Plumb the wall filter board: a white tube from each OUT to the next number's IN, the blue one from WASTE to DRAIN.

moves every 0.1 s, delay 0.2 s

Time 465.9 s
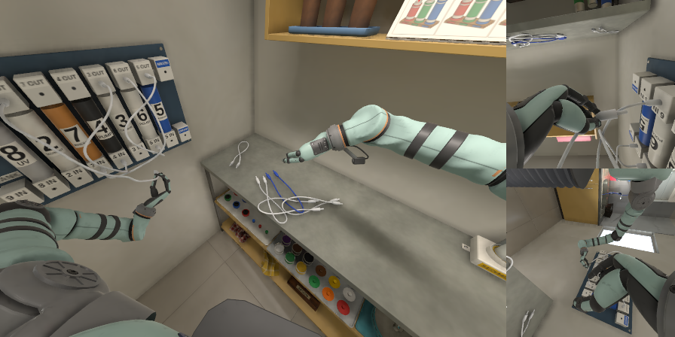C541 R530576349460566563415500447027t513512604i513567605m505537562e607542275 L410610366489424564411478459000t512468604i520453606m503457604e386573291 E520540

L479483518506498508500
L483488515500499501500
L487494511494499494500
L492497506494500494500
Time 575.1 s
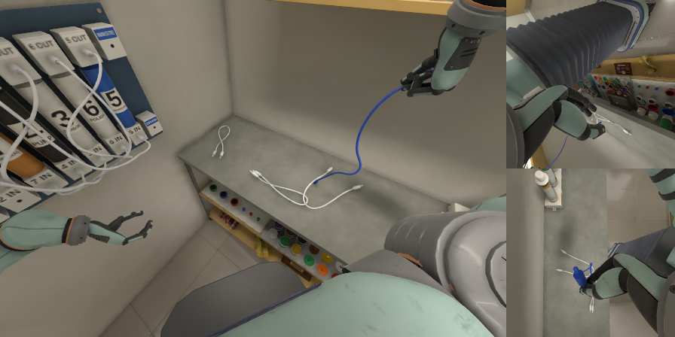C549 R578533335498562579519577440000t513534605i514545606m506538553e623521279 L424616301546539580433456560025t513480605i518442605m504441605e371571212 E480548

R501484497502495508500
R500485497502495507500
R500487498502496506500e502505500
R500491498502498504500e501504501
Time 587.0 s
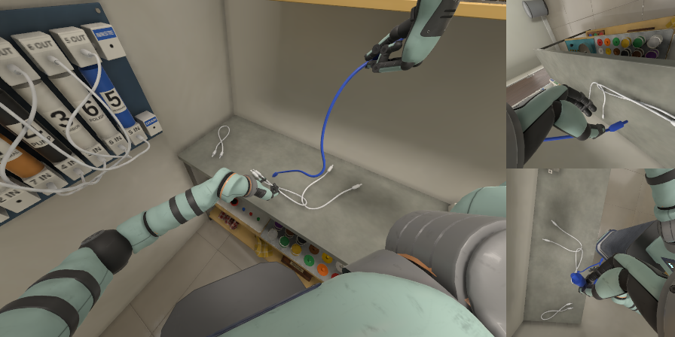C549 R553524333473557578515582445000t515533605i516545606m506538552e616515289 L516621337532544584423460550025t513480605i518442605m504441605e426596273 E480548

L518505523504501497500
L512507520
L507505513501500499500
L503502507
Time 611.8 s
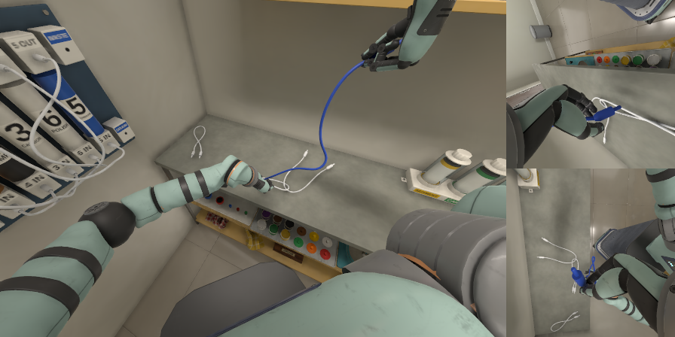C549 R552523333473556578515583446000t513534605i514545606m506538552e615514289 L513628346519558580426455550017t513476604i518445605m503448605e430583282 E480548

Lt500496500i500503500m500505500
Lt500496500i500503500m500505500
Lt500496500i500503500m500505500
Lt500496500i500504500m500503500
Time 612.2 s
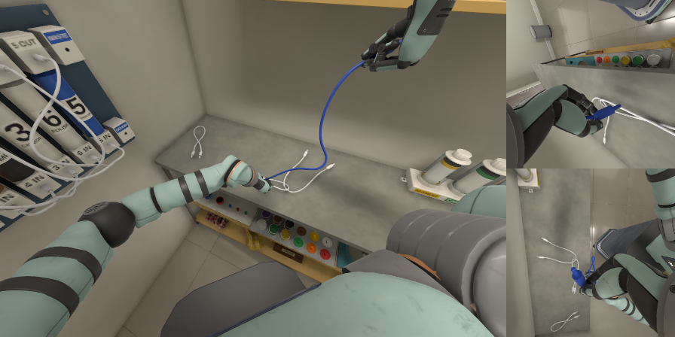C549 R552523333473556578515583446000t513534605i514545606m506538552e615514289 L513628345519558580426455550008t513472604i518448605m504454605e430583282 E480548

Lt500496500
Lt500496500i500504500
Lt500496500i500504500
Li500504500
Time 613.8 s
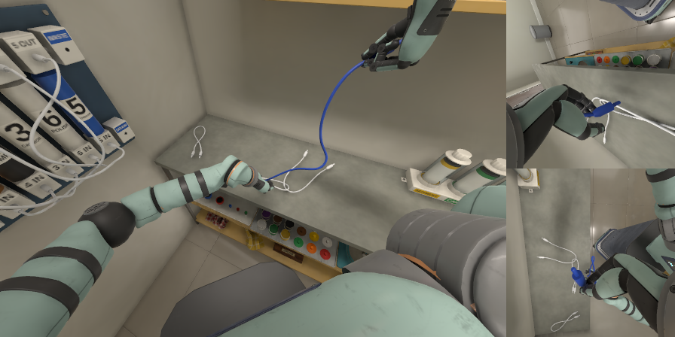C549 R552523333473556578515583446000t513534605i514545606m506538552e615514289 L513628345519558580426455550023t513478604i518442606m503443605e430583282 E480548

L499497498
L498493492501500499500
L497490487501501499500
L497493490
hold
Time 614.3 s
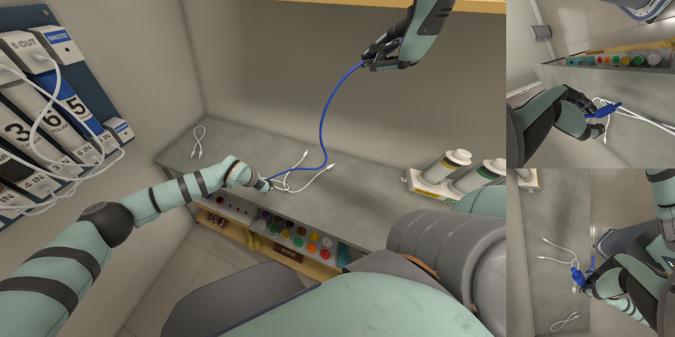C549 R552523333473556578515583445000t513534605i514545606m506538552e615514289 L512627344519557580426455550025t513479604i518442606m503442605e428583282 E480548

hold
hold
hold
hold
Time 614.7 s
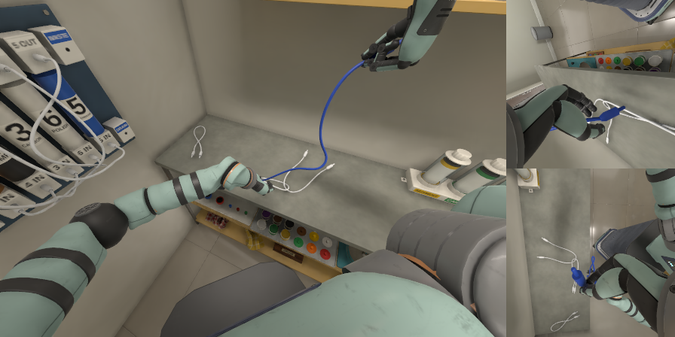C549 R552523333473556578515583446000t513534605i514545606m506538552e615514289 L512625342520557580426455550025t513479604i518442606m503442605e427582282 E480548

hold
hold
hold
hold
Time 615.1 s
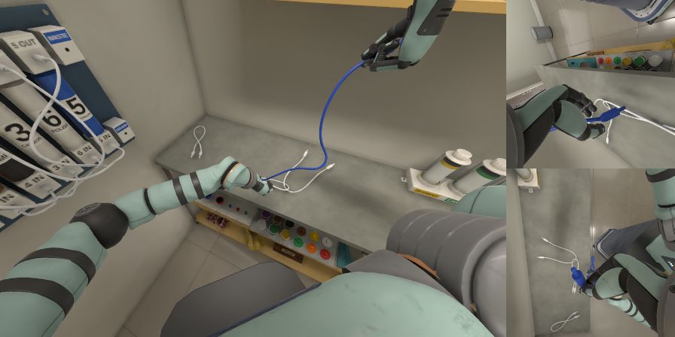C549 R552523333473556578515583446000t513534605i514545606m506538552e615514289 L512625342520557580426455551025t513479604i518442606m503442605e426582281 E480548

hold
L500498498
hold
hold
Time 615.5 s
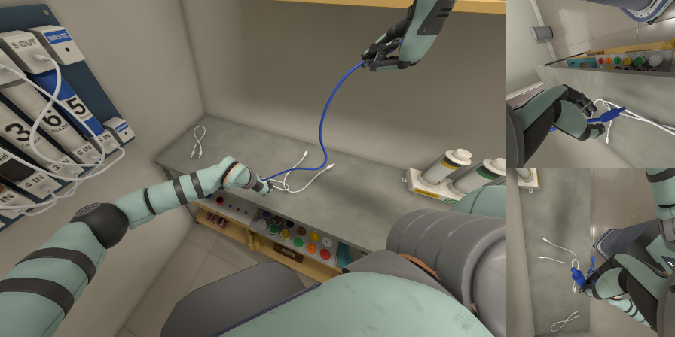C549 R552523333473556578515583446000t513534605i514545606m506538552e615514289 L512625342520557580426455550025t513479604i518442606m503442605e426582282 E480548

L499501501
L499503504499499500500t500499500i500503500m500502500
L500502503t500496500i500506500m500505500
Li500506500
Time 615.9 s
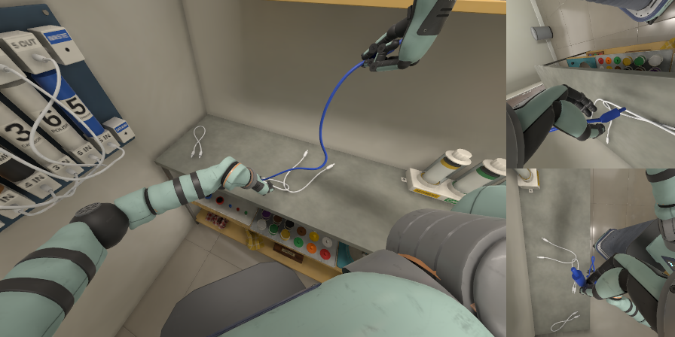C549 R552523333473556578515583446000t513534605i514545606m506538552e615514289 L512626343520557580426455550025t513479604i518442606m503442605e427583282 E480548

Lt500496500i500506500m500505500
Lt500496500i500506500m500505500
Li500506500m500505500
Lt500496500i500507499m500505500
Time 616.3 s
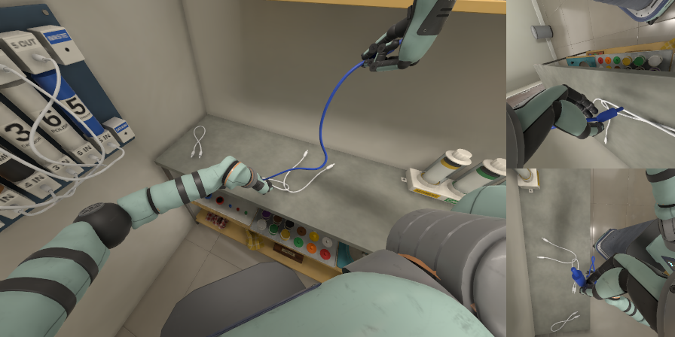C549 R552523333473556578515583445000t513534605i514545606m506538552e615514289 L512627344519558579426456550015t513475604i518448606m503447605e428583282 E480548

Lt500496500i500507499m500505500
Lt500501500i500502499m500505500
Lm500505500
Lt501493498i499505498m500501499
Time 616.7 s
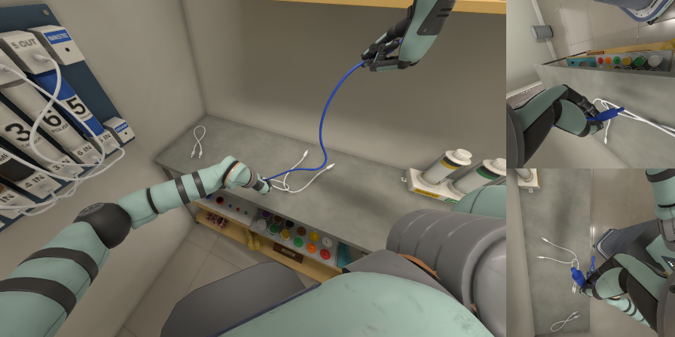C549 R552523333473556578515583446000t513534605i514545606m506538552e615514289 L512627344519558579426456550007t513473605i518454606m503453605e428583282 E480548

Lt501485496i499509497m500502498
Lt502479493i499513495m500503497
Lt502482494
Li499514495
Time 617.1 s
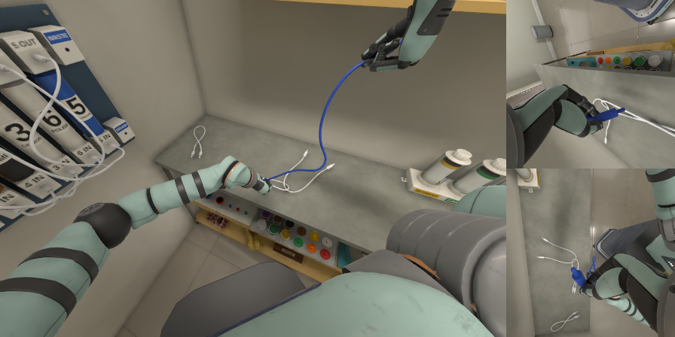C549 R552523333473556578515583446000t513534605i514545606m506538552e615514289 L512627344520558579426456550003t513472604i518454606m503457604e428583282 E480548

Lt503484494
Li497513495m501501500
Lm501502500
Lt503485494i497513494
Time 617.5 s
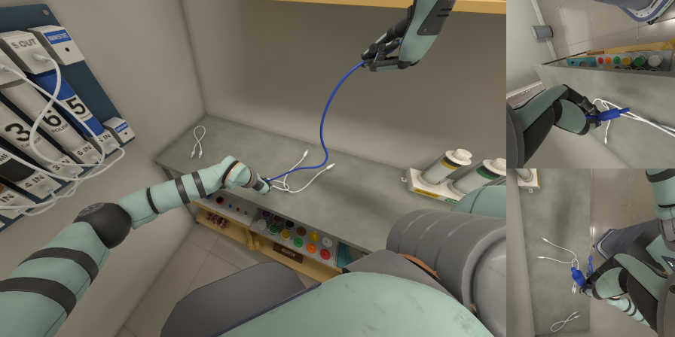C549 R552523333473556578515583446000t513534605i514545606m506538552e615514289 L512627344520558579426456550000t512467604i520456606m503459603e428583282 E480548

hold
Lt504487496i502512496m500501500
Lt504493498i503509497m499499500
Lt503494499i503508498
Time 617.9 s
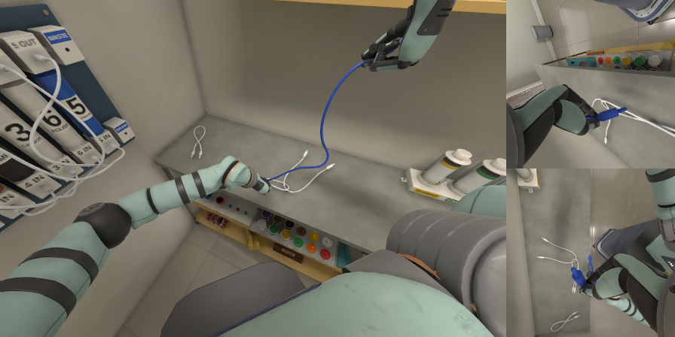C549 R552523333473556578515583446000t513534605i514545606m506538552e615514289 L512627344520558579426456550000t510467603i514456605m504459603e428583282 E480548

Lt502492498i501508497m500501500
hold
hold
Lt502490497
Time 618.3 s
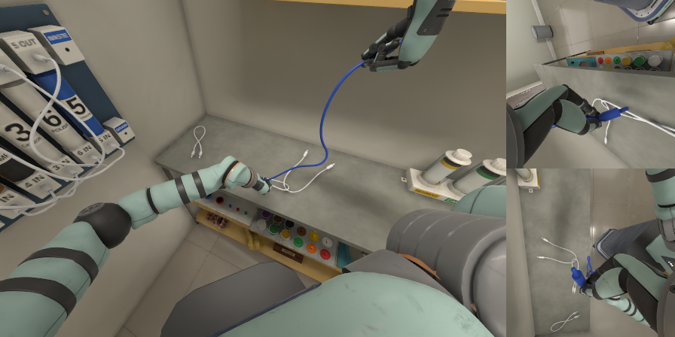C549 R552523333473556578515583446000t513534605i514545606m506538552e615514289 L512627344520558579426456550000t512469604i518457606m503459604e428583282 E480548

Li498508497
Lt502489497
hold
Li500509497
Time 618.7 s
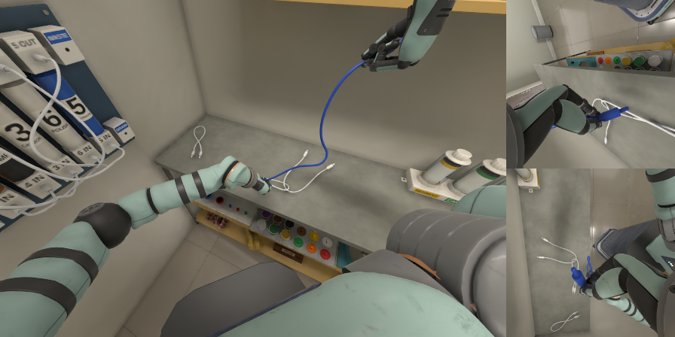C549 R552523333473556578515583446000t513534605i514545606m506538552e615514289 L512627344520558579426456550000t512469605i518457606m504459604e428583282 E480548

Lt502489496m500501499
R494504503498496498500 L496486497500504502500t502488496i499510496m500502499
R484514511495491493500 L492467494501511504500
R478519516493487491500 L489456494501514506500t502487496i498511496
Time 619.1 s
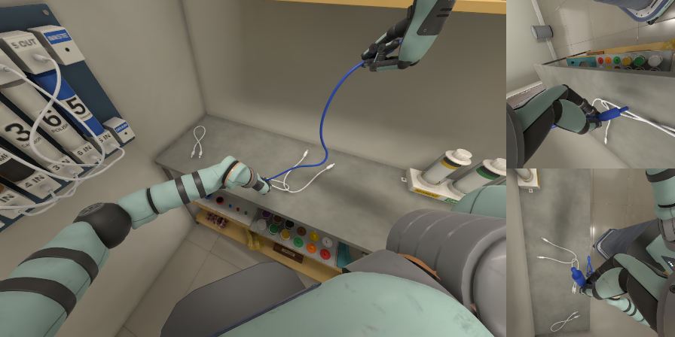C549 R552523333473556578515583446000t513534605i514545606m506538552e615514289 L512627344520558579426456550000t512469605i519457606m504459604e428583282 E480548

R476520518493486491500 L488453494500515507500t503486495i499512495m500503499
R477521518493486490500t501518493i503481492m500500501 L489453494500515507500t503484494i499514494
R478521516493486490500t502521491i504478490 L490454493500514506500t503482493i497515494m500504498
R478520515493486491500t502523490i504476488 L490455493500512507500
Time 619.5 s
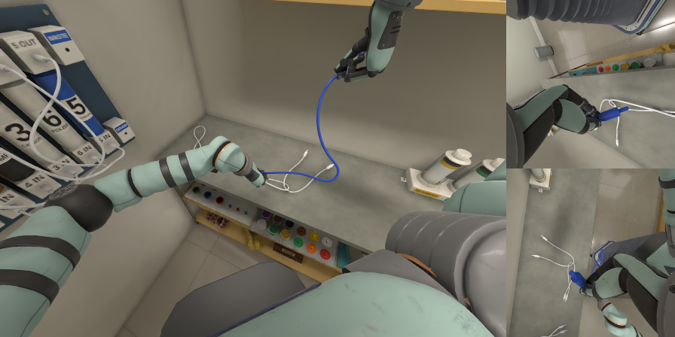C549 R544532340468567567534574442000t513534605i514545606m506538552e608512298 L509610341529559575441450563000t512468604i519456606m504459604e422569286 E480548

R478520516494486491500t502525488i505473486 L489456494500510508500
R478520517494487491500t503528486i506471484 L487456495500508509500t502481493m500504498
R477520517493487491500t503529485i506470483 L486456496500506511500
R476521517493486491500 L484455497500504513500
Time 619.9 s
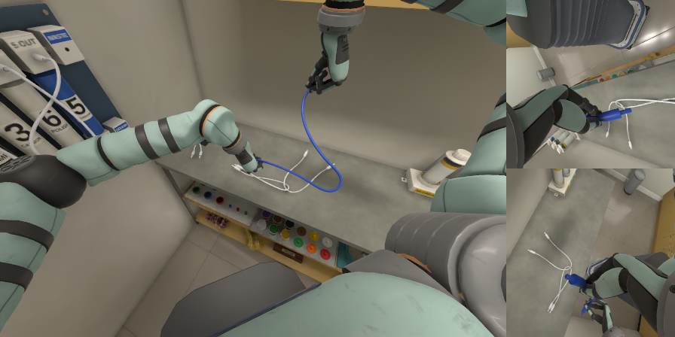C549 R534543348466579551557560444000t513534605i514545606m506538553e597510309 L504591338536562569459444572000t513468604i522458606m504460604e420553288 E480548

R476521517494486491500 L483454496500502514500m501505498
R477520517494487491500 L482453497500500515500
R477520517494487490500 L481453497500498516500
R477520517494486490500 L480453498501496517500
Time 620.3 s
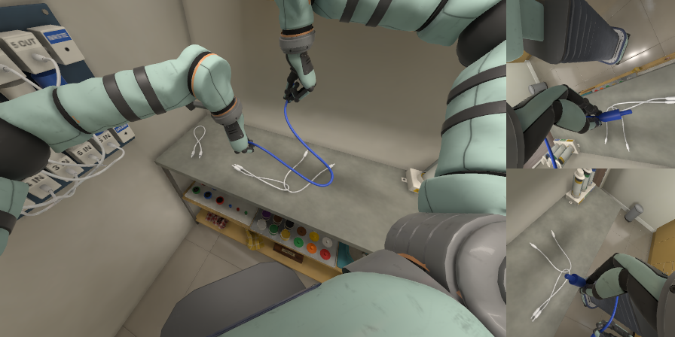C549 R524553356469589534576545453000t513534605i514545606m506538553e582510318 L498572337528569567475438574000t513468605i522458606m503459605e421533287 E480548

R477521516493486491500 L479453499501494519500
R476521517493487491500 L478454499501493519500m500506497
R476521517494486491500 L479457499502493519500
R476521517494486491500 L479458500502493519500
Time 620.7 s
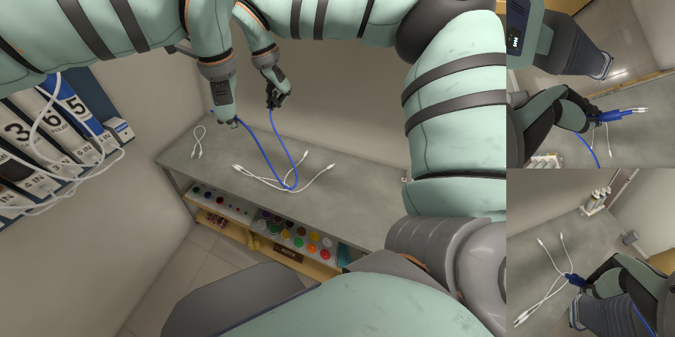C549 R514563363478596518590527466000t513534605i514545606m506538553e563511324 L488552337506573568489433573000t513468605i522458606m504459605e428512282 E480548

R476521518494486491500 L479458500502492519500
R476521518494486491500 L479458500503492519500
R477521517494487491500 L479459500503493519500
R482514511496490493500 L484470499502495514500
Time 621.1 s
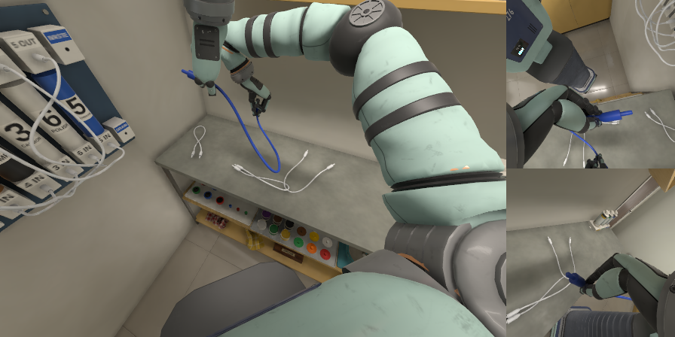C549 R504574371490599503598510484000t513534605i514545606m506538553e540517326 L478534337478569569501430571000t513468605i522458606m503459605e439496275 E480548

R491505503 L493486498501497506500
Lt502483494i494512495m501505498
Rt502525488i505474486 L500499499t501489496i495509496m500503498
Rt501517493i503481492m500500499 L500499499500500501500t501490497i495508497m500503499
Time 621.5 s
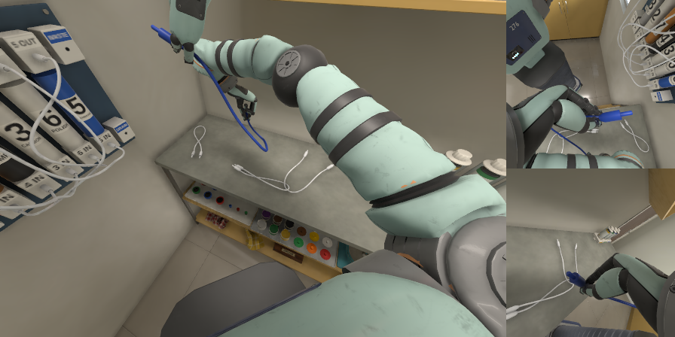C549 R497581377500600495600500498000t513534605i514545606m506538553e522528323 L471521337460562568509429570000t513468605i522458606m503459605e449490269 E480548

Rt501515495i503484494
Li497509497
R501499498
hold
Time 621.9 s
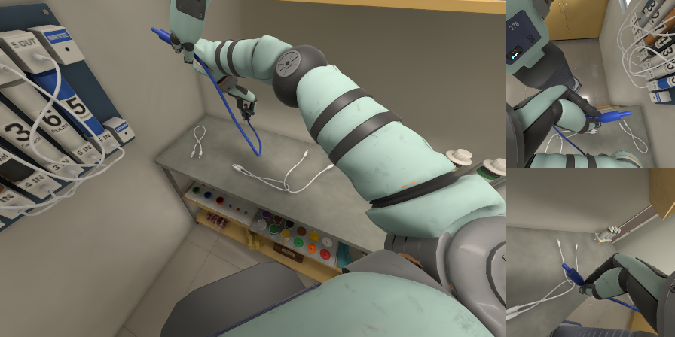C549 R497581377500600495600500498000t513534605i514545606m506538552e522528323 L471521338460561568509429570000t511468605i519457606m503459605e449490269 E480548

R501498498
Lt503489497i498510496
hold
Li499511496m501504498
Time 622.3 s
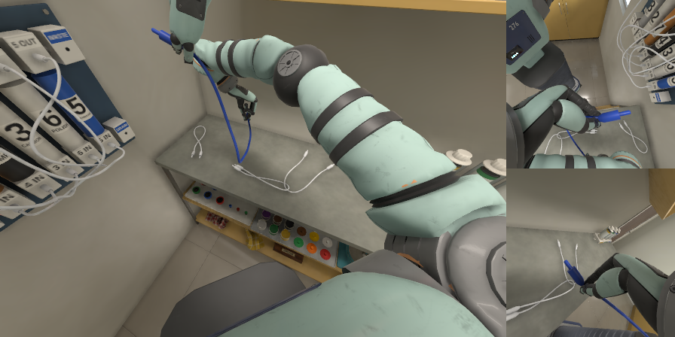C549 R497581377500600496600500498000t513535605i514545606m506538552e522528323 L471521338460561568509429570000t511468605i518457606m503458606e450490269 E480548

B502502499
Lt503491497i499510496 B507509498
Lt502490497 B515519496
L493500500500500499500i497510496 B523529493
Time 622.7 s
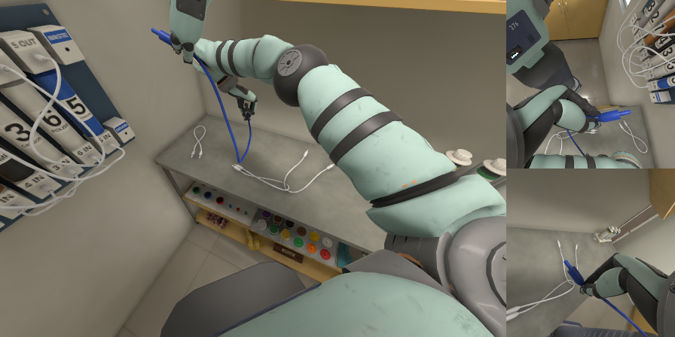C549 R497581377500600496600500498000t513535605i514545606m506538552e522528323 L471521338459561568510429570000t511468605i520457606m504458606e449490270 E480548

Lt503488496 B530537491
B534543490
Lt503489497 B537547490
B539548489
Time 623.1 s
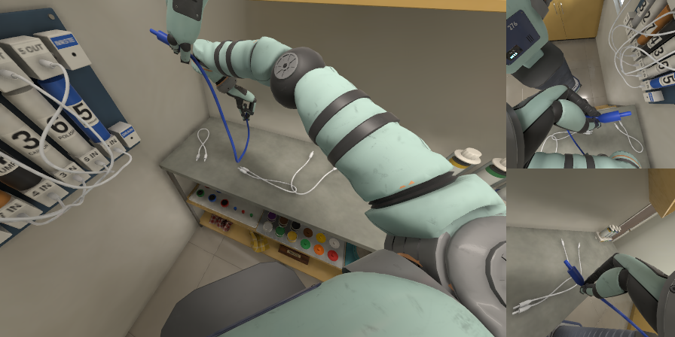C549 R496581377499600496600500498000t513535605i514545606m506538552e518528324 L470521338459561568509429569000t511468605i518457606m504459605e446490271 E480548

B538546489
B535543490
B530538491
B524531493
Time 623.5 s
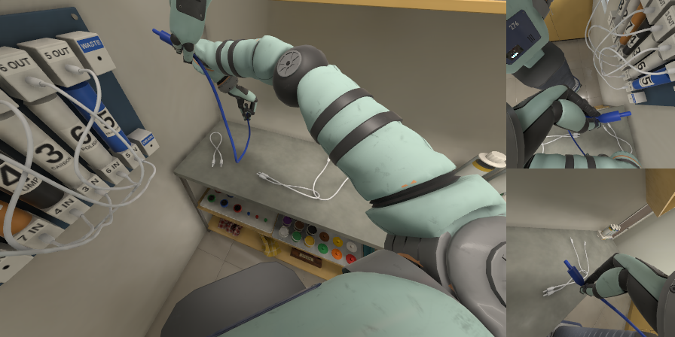C549 R498581377500600496600500498000t513535605i514545606m506538552e523528323 L471521338460561568509429570000t510468605i518457606m504459605e451490269 E480548

B518522495
B510512497
hold
hold
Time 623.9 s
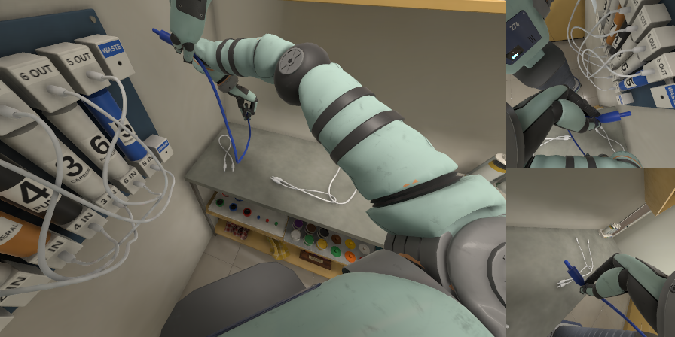C549 R498581376501600496600499498000t513535605i514545606m506538552e525527323 L472521337460562568509429570000t510468605i518457606m504459605e452490269 E480548

hold
hold
hold
hold
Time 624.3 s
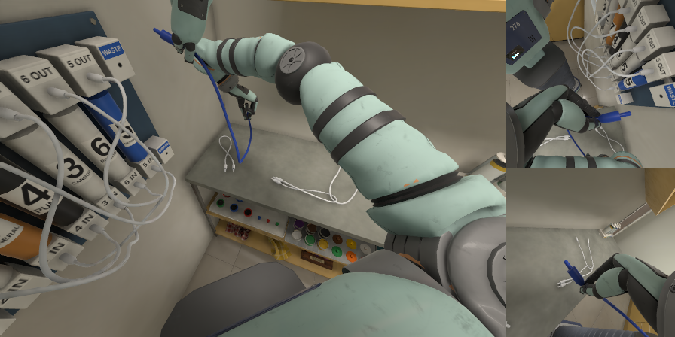C549 R497580377500600496600500498000t513535605i514545606m506538552e522527323 L472521337460561568510429569000t510468605i518457606m504459605e449490269 E480548

hold
hold
hold
hold
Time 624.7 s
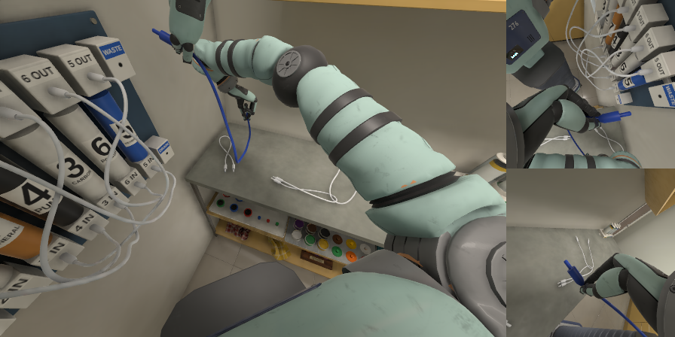C549 R498581377500600496600500498000t513535605i514545606m506538552e523528323 L471521338460561568509429570000t510468605i518457606m504459605e450490269 E480548

hold
hold
hold
E496494
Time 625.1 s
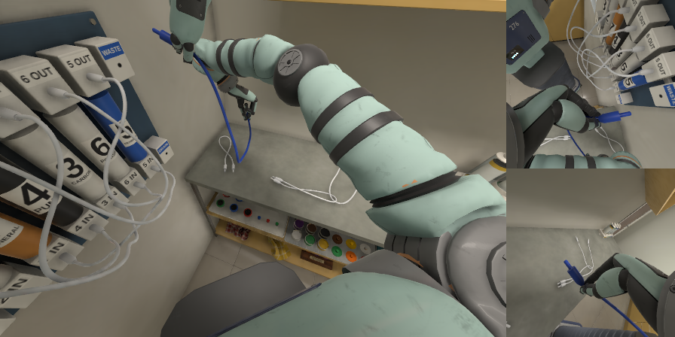C549 R497581377500600496600500498000t513535605i514545606m506538552e522527323 L471521338460561568509429570000t510468605i518457606m504459605e449490270 E480548

E488482
E483474
E485478
hold
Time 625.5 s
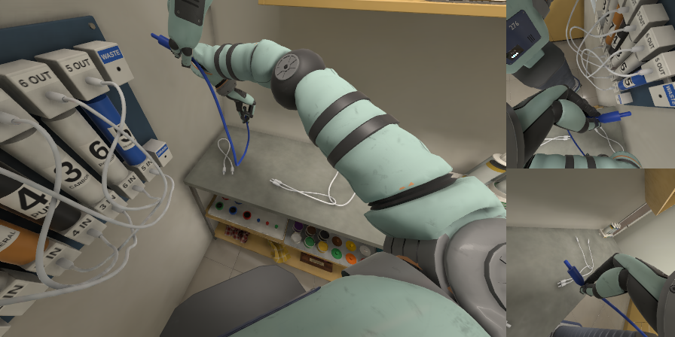C548 R495581376500600496600500500000t513535605i514545606m506538552e521528323 L469522337459561567508429570000t510468605i518457606m504459605e449491268 E479546

hold
hold
hold
hold
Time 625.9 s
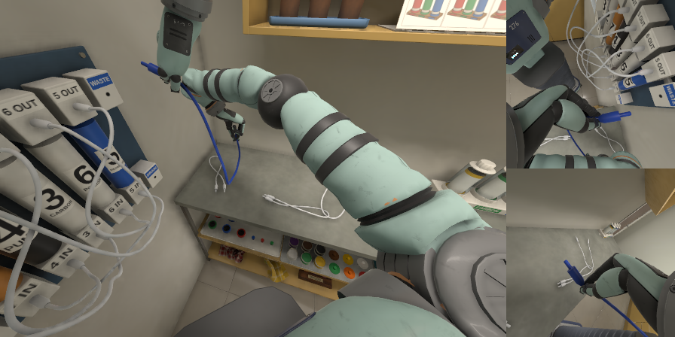C543 R487583375500600496600500505000t513535605i514545606m506538552e516530323 L464523334455561565505429570000t510468605i518457606m504459605e447492265 E476542

hold
L484509501499500496500
L468520505498500492500
L461524507498501491500
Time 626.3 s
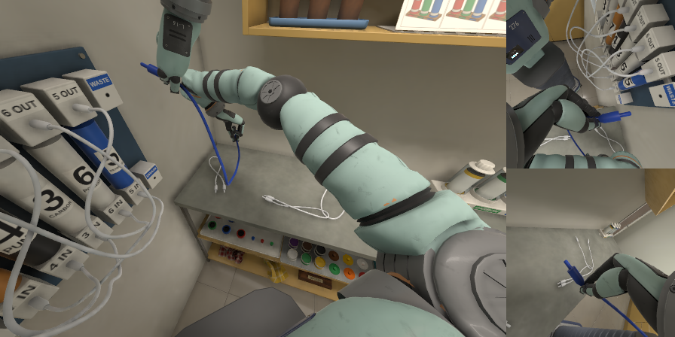C543 R487583375500600496600500505000t513535605i514545606m506538552e516530323 L463524334456562565504429570000t510468605i518457606m504459605e447492264 E476542

L461523506498501492500
L467517505498500493500
L474510504499500495500
L481504503
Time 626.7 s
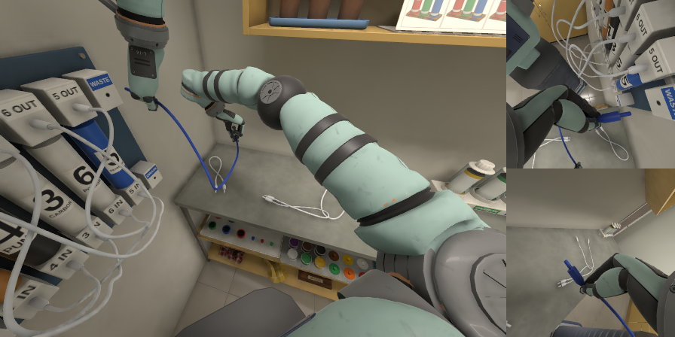C543 R487583375500600496600500505000t513535605i514545606m506538552e516530323 L447535337464569563495431573000t510468605i518457606m504459605e430497266 E476542

L486500502
L491498501
L495498500
L497499500
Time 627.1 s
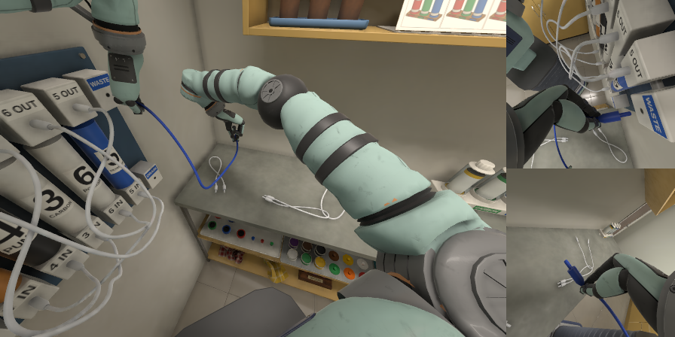C543 R487583375500600496600500505000t513535605i514545606m506538552e516529323 L439537340467570563493432573000t510468605i518457606m504459605e423500266 E476542

hold
hold
L500498498
hold
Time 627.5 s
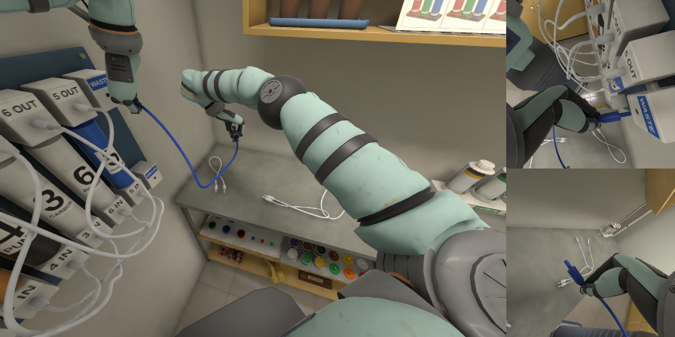C543 R487583375500600496600500505000t513535605i514545606m506538552e516530323 L437537340466570563494432573000t510468605i518457606m504459605e423500266 E476542

hold
L498499499
L496499500
L495499500
L495498499499500499500
L496496499499500497500
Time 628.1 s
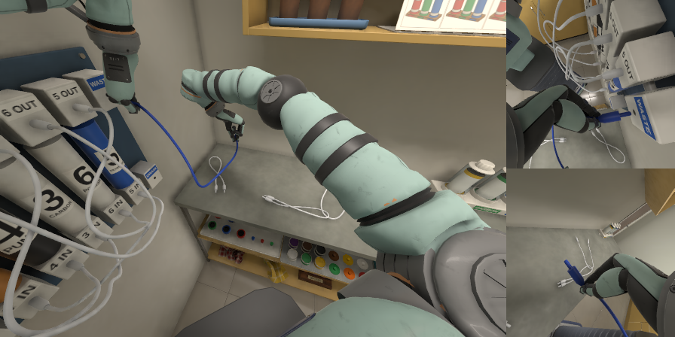C543 R487583375500600496600500505000t513535605i514545606m506538552e516530323 L436537340466570563494432573000t510468605i518457606m504459605e423500266 E476542

L497495499499500495500
L497494499498500492500
L497493499498500491500t503487496i499510496
L496495500499500494500t504486495i499512495m500504498
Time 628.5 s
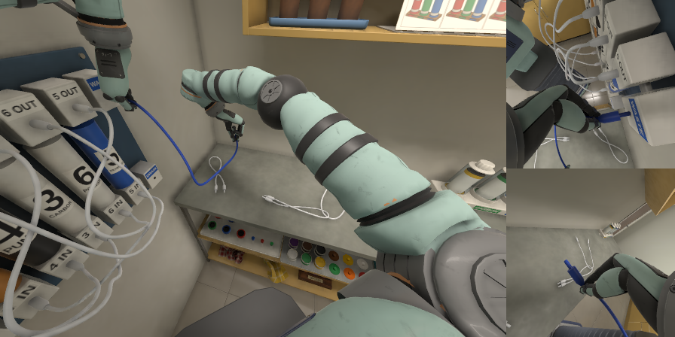C543 R487583375500600496600500505000t513535605i514545606m506538552e516530323 L434536341471573561490434574000t510468605i518458606m504459605e422501266 E476542

L495498500t504484494
Lt504482493i497513494m500505497
L494500500500500500500t504481493i495513494m500506497
L495500499t504480492i496515493
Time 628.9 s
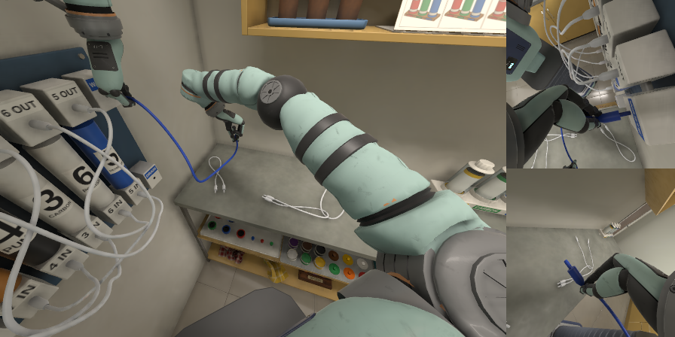C543 R487583375500600496600500505000t513535605i514545606m506538552e515530323 L434535341476576560485436575000t511468605i521458605m504460605e421501267 E476542

hold
L497499499
hold
hold
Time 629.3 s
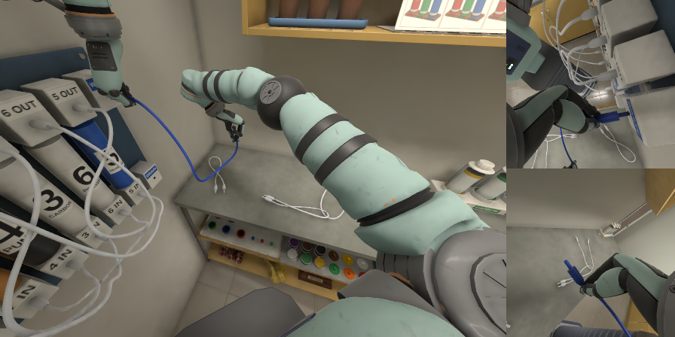C543 R487583375500600496600500505000t513535605i514545606m506538552e515530323 L434535341477577560485436576000t509467604i519457606m502460605e421501266 E476542

L501499497
L505499496
L506499496t505483494i496514494m502505497
Lt504489497i497510496m501503499
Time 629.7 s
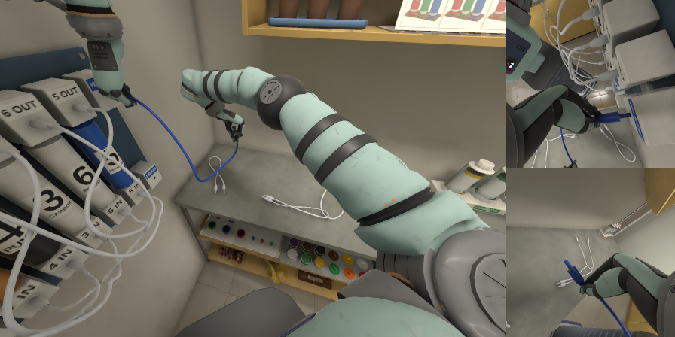C543 R487583375500600496600500505000t513535605i514545606m506538552e515530323 L435535341476577560485436576000t509467604i520458606m502460605e421501266 E476542

L504498497t504490497i497509496
Lm500503498
hold
hold
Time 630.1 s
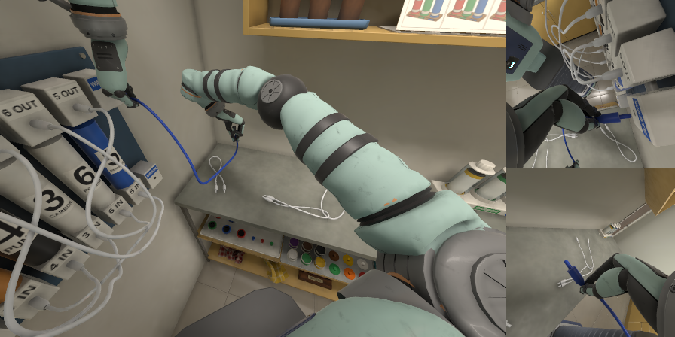C543 R487583375500600496600500505000t513535605i514545606m506538552e516530323 L437535340476576560485436576000t509468605i519458605m503459606e422501266 E476542

hold
hold
L499501497
L497503496
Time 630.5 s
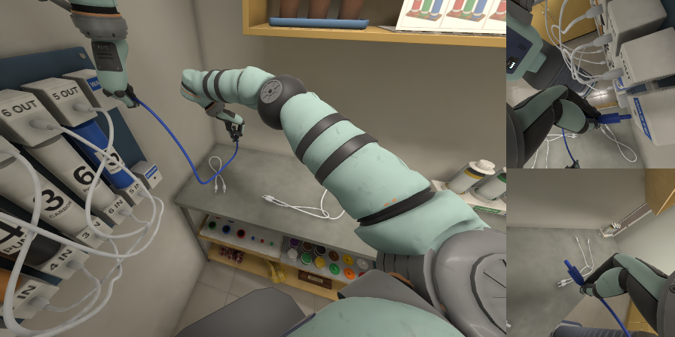C543 R487583375500600496600500505000t513535605i514545606m506538552e516530323 L437535340476577560485436576000t509468605i519458605m503459605e422501266 E476542

L495502498
L495500499
L496498500499498498500
L498496501499497496500
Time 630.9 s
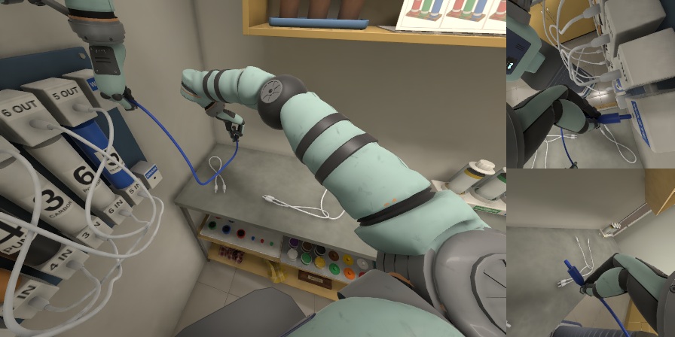C543 R487583375500600496600500505000t513535605i514545606m506538552e516530323 L435536340476576560485436576000t509468605i519458605m503459605e420501266 E476542

L497496502499497496500
L496497502499497496500t505487496i498510496m501504498
L495498501t505485495i498512495
L495499499500499499500t505483494i497513494m501505497
